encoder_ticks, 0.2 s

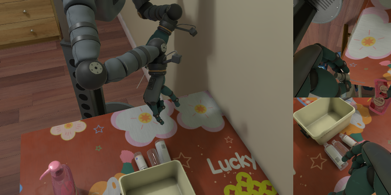R joints 46 58 -75 123 -147 108 14, 379 -292 822, 57 -5 -82, -44 -86 -26, 47, tips 15 4 125, 15 89 126, 6 43 74, -10 40 66, -21 39 59. L joints 16 12 -40 114 63 -95 152, 265 -110 864, -17 -97 -18, 29 -23 93, 14, tips 15 -32 124, 23 -60 125, 6 -62 125, -10 -43 56, -22 -42 51. Torso joints 712. Camera 454 -851 1490, -18 66 -73, 96 27 0
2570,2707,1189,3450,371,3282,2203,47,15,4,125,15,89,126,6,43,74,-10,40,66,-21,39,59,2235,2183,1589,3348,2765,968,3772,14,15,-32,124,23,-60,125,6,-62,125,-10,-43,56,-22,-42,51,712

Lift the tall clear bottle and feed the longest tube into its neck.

2636,2617,1090,3318,423,3350,2355,47,15,4,125,15,89,126,6,43,74,-10,40,65,-21,39,59,2235,2183,1589,3348,2765,968,3772,0,16,-39,122,23,-56,124,6,-56,123,-10,-43,56,-21,-41,52,712
